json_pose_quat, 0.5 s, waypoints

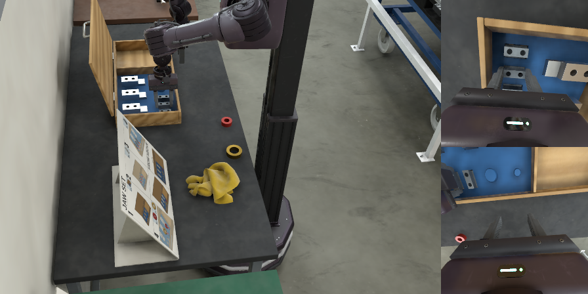R 270 -238 142, 0 0 -100, 8 -100 0, 56. L 342 -62 36, -1 18 -98, 100 9 0, 46. Base. Camera 299 1536 1348, -9 -71 -70, -100 8 5
{"right": {"position": [0.270, -0.238, 0.142], "rotation": [0.002, -0.999, -0.040, 0.001], "gripper": 0.056}, "left": {"position": [0.342, -0.062, 0.036], "rotation": [0.064, -0.672, -0.735, -0.061], "gripper": 0.046}, "base": [0.000, 0.000, 0.000]}

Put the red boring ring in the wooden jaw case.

{"right": {"position": [0.270, -0.237, 0.141]}, "left": {"position": [0.342, -0.062, 0.037], "gripper": 0.061}}
